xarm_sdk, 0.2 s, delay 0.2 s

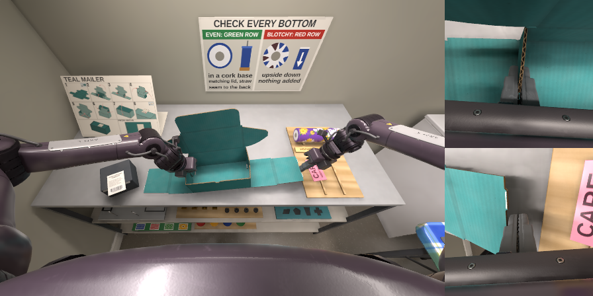R 473 -340 66, -2 41 -91, 12 -90 -41, 1. L 471 139 57, 28 -17 -95, -3 -99 16, 2. Base. Head 0 54. Camera 128 -1 705, 58 0 -82, 0 -100 0
right.set_servo_cartesian([472.5, -340.3, 66.2, -155.8, -1.9, 6.7])
right.set_gripper_position(6)
left.set_servo_cartesian([471.1, 138.8, 57.2, 170.2, -16.4, 0.8])
left.set_gripper_position(18)
base.move(0.0, 0.0, 0.0)
head.move(0.0, 54.5)

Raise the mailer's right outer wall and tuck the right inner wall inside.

right.set_servo_cartesian([472.8, -339.0, 66.8, -155.8, -2.0, 6.8])
right.set_gripper_position(42)
left.set_servo_cartesian([471.2, 138.0, 56.6, 169.8, -16.3, 0.9])
left.set_gripper_position(28)
base.move(-0.1, 0.1, 0.0)
